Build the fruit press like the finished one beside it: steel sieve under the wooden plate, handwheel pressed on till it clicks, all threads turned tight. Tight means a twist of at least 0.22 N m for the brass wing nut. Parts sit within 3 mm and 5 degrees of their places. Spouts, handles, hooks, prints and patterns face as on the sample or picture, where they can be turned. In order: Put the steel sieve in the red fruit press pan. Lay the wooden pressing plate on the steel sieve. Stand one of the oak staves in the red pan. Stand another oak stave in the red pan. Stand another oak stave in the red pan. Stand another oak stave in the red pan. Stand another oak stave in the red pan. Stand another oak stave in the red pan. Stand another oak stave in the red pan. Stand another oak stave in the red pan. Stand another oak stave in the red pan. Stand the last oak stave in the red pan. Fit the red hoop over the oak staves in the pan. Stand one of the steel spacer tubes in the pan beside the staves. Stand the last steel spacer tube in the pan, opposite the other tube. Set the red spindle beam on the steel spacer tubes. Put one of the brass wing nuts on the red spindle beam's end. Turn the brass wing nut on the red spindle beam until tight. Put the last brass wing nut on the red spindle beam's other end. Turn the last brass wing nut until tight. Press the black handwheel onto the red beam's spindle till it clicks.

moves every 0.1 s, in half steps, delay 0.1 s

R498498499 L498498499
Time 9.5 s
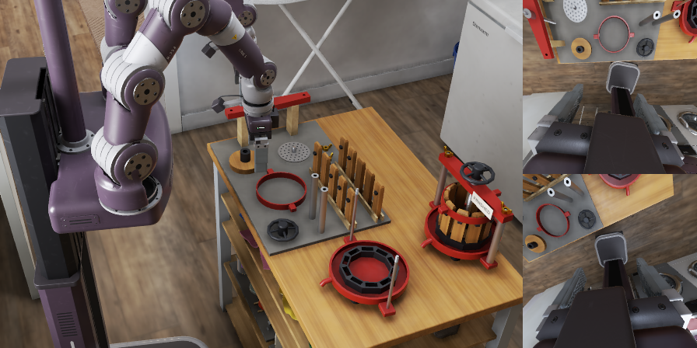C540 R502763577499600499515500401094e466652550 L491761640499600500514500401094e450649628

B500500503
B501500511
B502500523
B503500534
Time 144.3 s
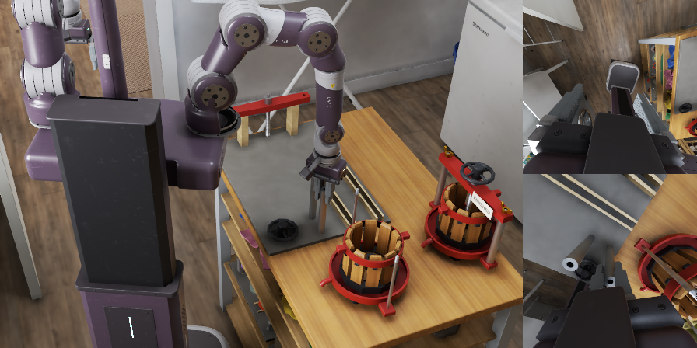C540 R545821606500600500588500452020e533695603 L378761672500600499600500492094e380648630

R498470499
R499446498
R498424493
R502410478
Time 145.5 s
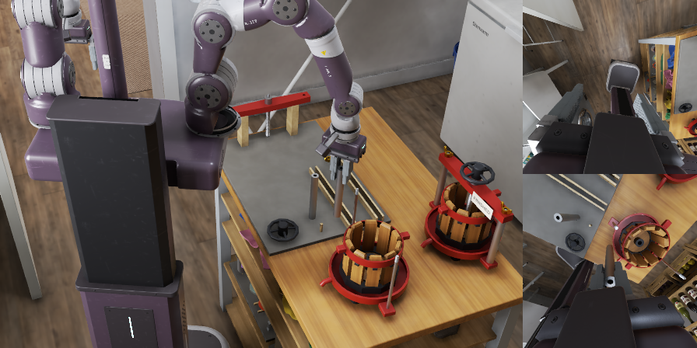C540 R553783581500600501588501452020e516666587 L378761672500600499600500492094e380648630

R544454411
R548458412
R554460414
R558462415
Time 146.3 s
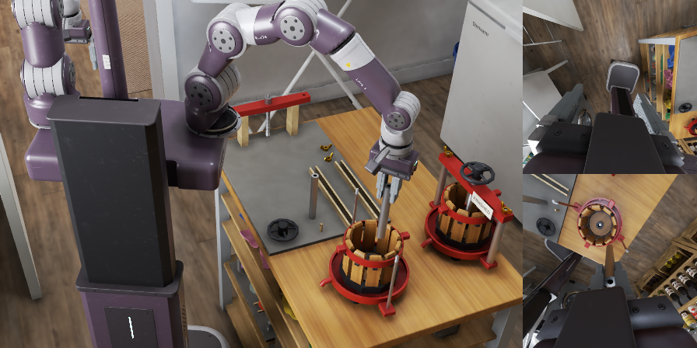C540 R575766545499600501588501452020e524670570 L378761672500600499600500492094e380648630

R530484467e524506480 Le500498500
R513490485e514496487
Re506498495
hold
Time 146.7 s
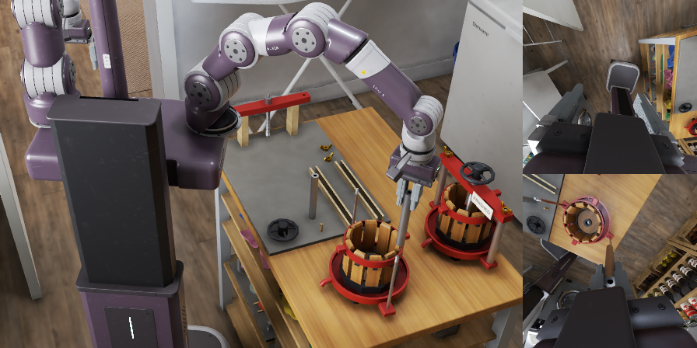C540 R583763537500600501588501452020e529673565 L378761671500600499600500492094e380648630

hold
R499496502
hold
R497502497
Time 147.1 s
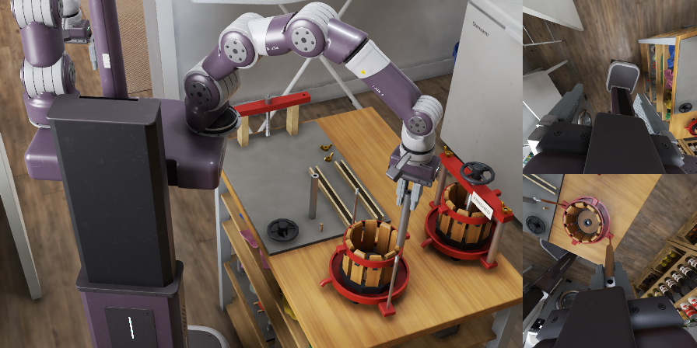C540 R583763537500600500588500452020e529673565 L378761672500600499600500492094e380648630

R493512488
R492524485501500498500
R495534490
R495536494
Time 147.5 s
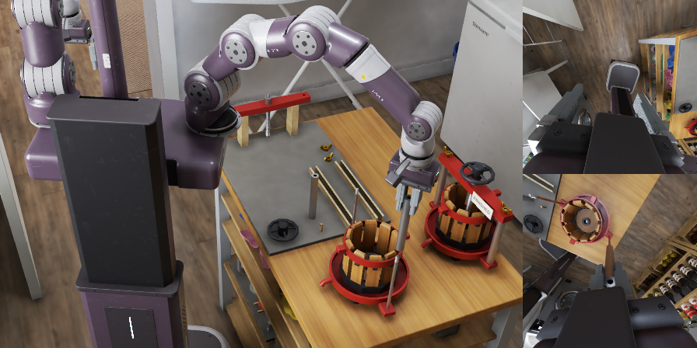C540 R582766535500600501588500452020e529674564 L378761672500600499600500492094e380648630

R499526498
R498516501
hold
hold
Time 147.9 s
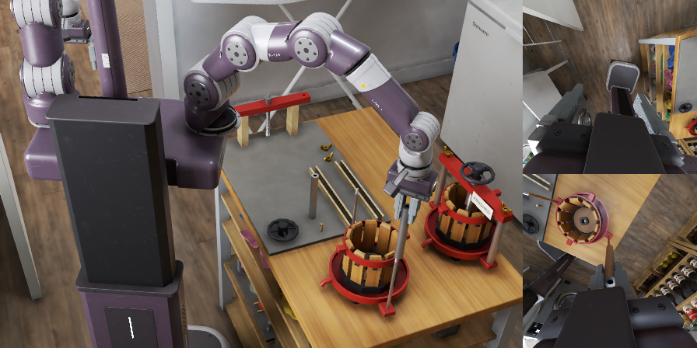C540 R582771535501600501588500452020e531677563 L378761672500600499600500492094e380648630

hold
R499506502
R499496502
R502478509
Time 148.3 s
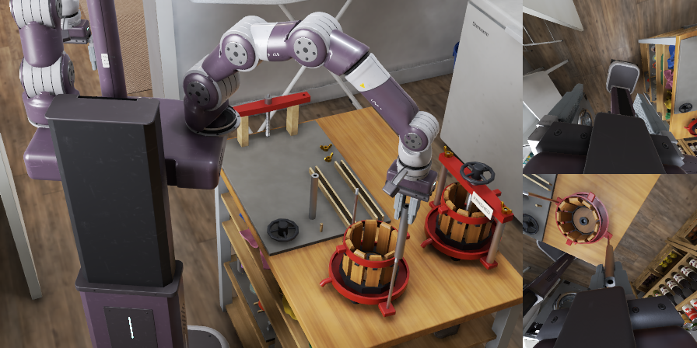C540 R582771535501600501588499452020e531677563 L378761672500600499600500492094e380648630

R504458514
R502458515
R501470513
R500484508
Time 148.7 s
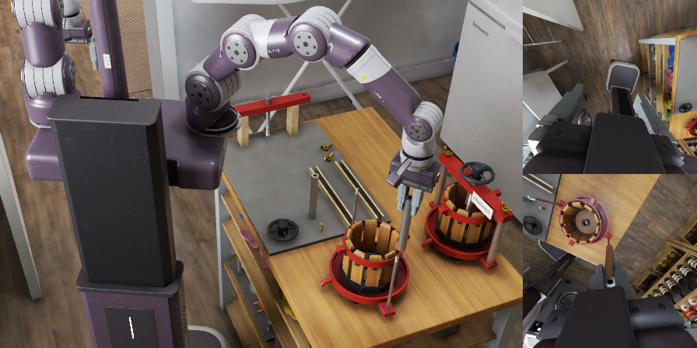C540 R583765536501600501588500452020e529674565 L379761672500600499600500492094e380648630

hold
hold
hold
hold
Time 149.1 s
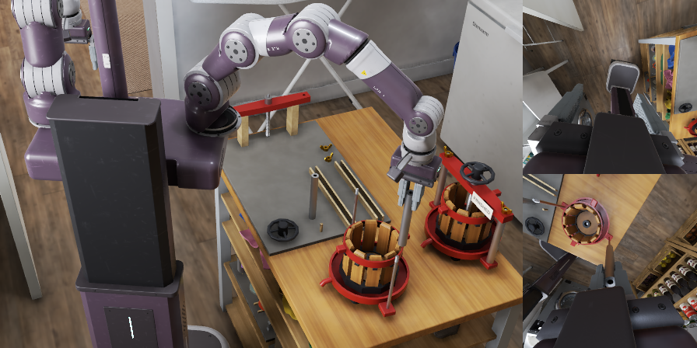C540 R584764537501600501588500452020e529673565 L379761672500600499600500492094e380648630

hold
R495496503
hold
R497496503
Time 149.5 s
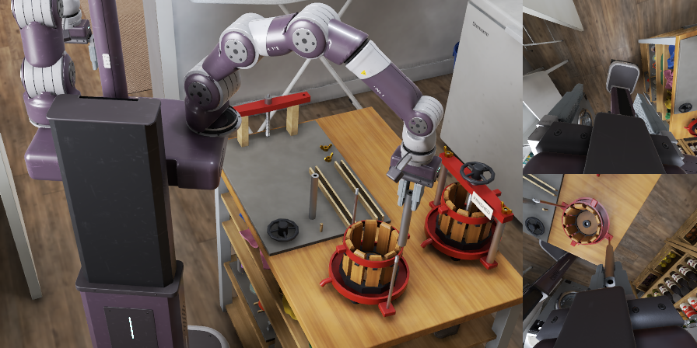C540 R583764537501600501588500452020e529673565 L378761672500600499600500492094e380648630

hold
hold
hold
R492506491
R488516482
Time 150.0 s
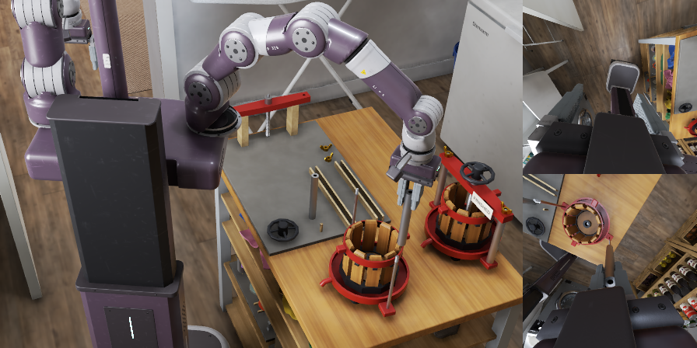C540 R583763538501600501588500452020e529673566 L378761672500600499600500492094e380648630

R488530482
R493536490
R495532496
R496522499
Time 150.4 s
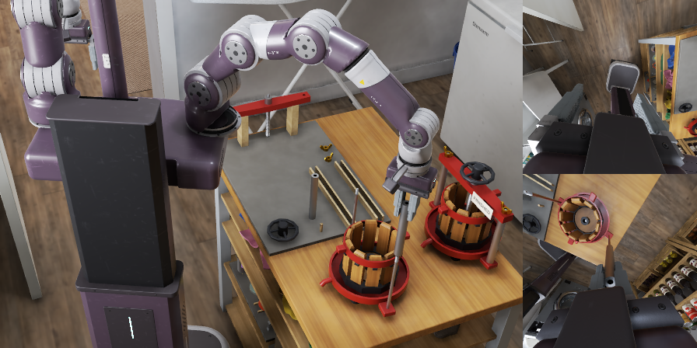C540 R582770535501600501588500452020e530676563 L378761672500600499600500492094e380648630

R498510501
hold
R498496501
hold
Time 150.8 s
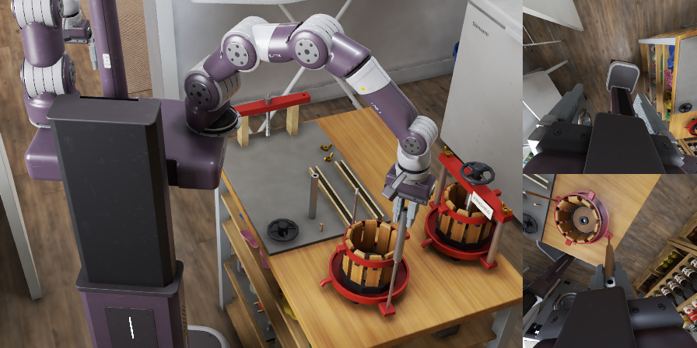C540 R582773534501600501588500452020e531677563 L378761672500600499600500492094e380648630

hold
hold
hold
R499496502
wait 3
